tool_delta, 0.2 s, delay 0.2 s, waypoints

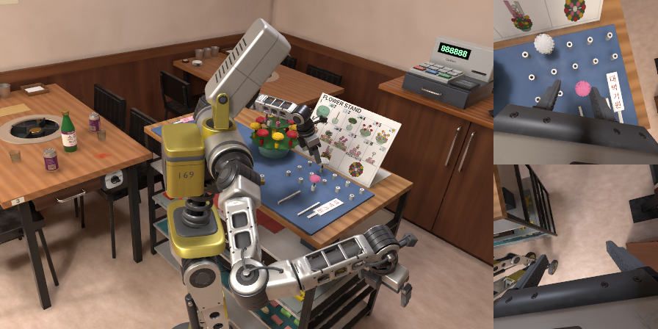R 393 782 776, 31 91 29, 69 0 -73, 110. L 338 846 1536, 40 91 12, 28 1 -96, 55. Base. Camera 1000, 4 51 86, 100 -7 0

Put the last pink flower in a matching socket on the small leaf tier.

R501500500500500500500 L487529542498501505500 B500500500
